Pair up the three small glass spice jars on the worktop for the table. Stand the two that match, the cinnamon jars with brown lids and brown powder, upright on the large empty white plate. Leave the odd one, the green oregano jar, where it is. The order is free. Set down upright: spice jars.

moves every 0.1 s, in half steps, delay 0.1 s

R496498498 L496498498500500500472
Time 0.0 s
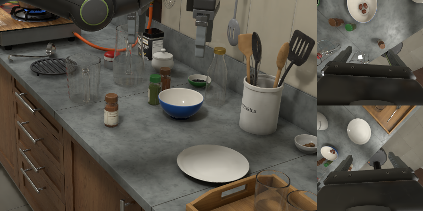C524 R530594550500600500479500402110e465565526 L488619646500600500479500402110e427573686

R502498483 L492510493499500496500
R512498460500500497500 L488530484499500488500
R519498437499500496500 L480550475496500482500
R524498420499500496500 L478560469496500475500
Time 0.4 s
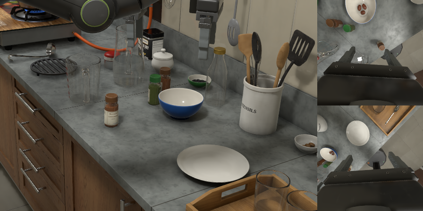C524 R532594545501600500479500402110e466565524 L487624645505600499479500402083e424576685

R527498408501500494500 L478562469494500469500
R526498403499500493500 L479560470492500468500
R523498400498500494500 L481558472494500469500
R521498400499500496500 L481556472495500468500
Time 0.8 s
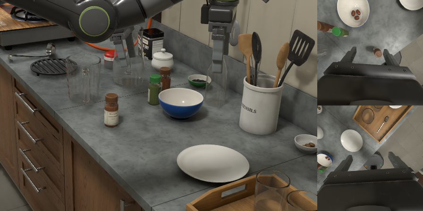C524 R538594525505600499479500402110e469566512 L482638638527596494479499402082e405587678

R517498402499500496500 L482554474495500471500
R513498406498500494500 L480550475496500475500
R508498423 L484542480496500482500
R504500444499500496500 L486532485497500490500
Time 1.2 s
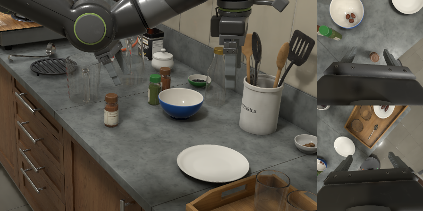C524 R542594504508600498479500402110e470567498 L478650633546588490479500402082e386596664

R501500466 L491518492
L495506497500500497500
hold
hold
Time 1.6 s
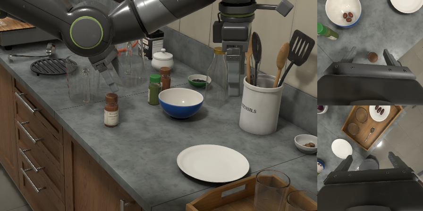C524 R543594498510599498479500402110e470567493 L477654631549586489478500402082e380598658

hold
hold
hold
R493498495 L498496497
hold
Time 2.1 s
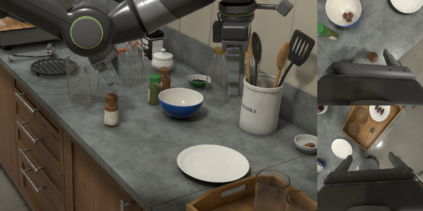C524 R543594498510599498479500402110e470567493 L477654631549586489478500402082e380598658

R495498497
hold
L498498497
L498500497
L491512489
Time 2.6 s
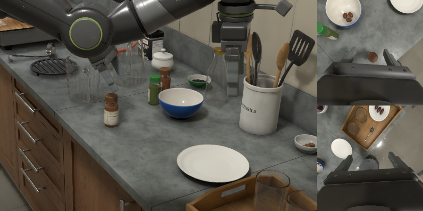C524 R542594497510599498479500402110e469568493 L477654631549587489478500402082e380598658

L483530478
L484552480
L490568487
L495570494
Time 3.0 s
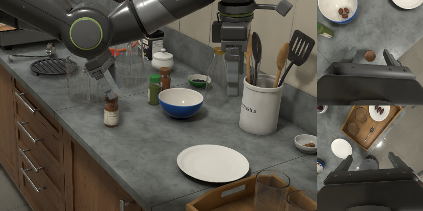C524 R542594497510599498479500402110e469568493 L475661628549586489478500402082e377602650

L497562500
L497548500
L497532500
L497516500
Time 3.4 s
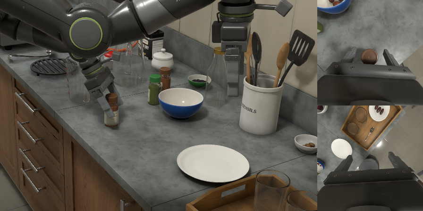C524 R542594497510599498479500402110e469568493 L474675627549586489478500402082e378605643

hold
hold
hold
hold
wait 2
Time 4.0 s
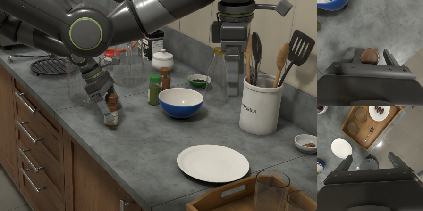C524 R542594497510599498479500402110e469568493 L474677627549586489478500402082e378606642

hold
L497500500
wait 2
L499498498500500500460
L499498498500500500460
L499498498500500500460
hold
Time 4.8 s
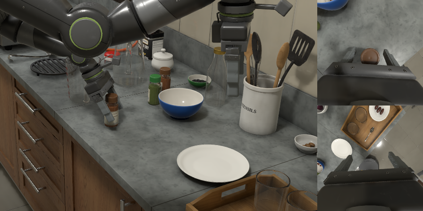C524 R542594497510599498479500402110e469568493 L474677628549587489478500402082e378606643

hold
L497498500500500500460
L497498500500500500460
L499498498500500500490
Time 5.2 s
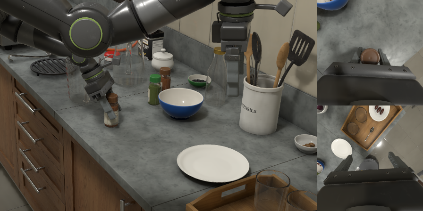C524 R542594497510599498479500402110e469568493 L474677628549587489478500402043e378606643

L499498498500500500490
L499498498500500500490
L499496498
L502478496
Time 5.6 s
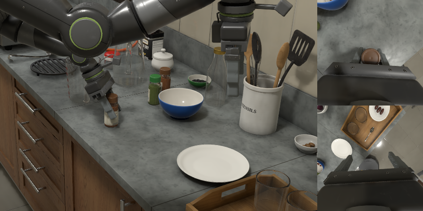C524 R542594497510599498479500402110e469568493 L474677628548587489478500402043e379606643

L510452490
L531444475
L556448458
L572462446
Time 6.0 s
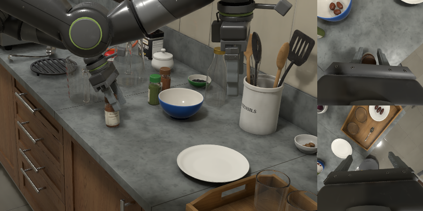C524 R542594497510599498479500402110e469568493 L480668624549587489478500402043e380606643

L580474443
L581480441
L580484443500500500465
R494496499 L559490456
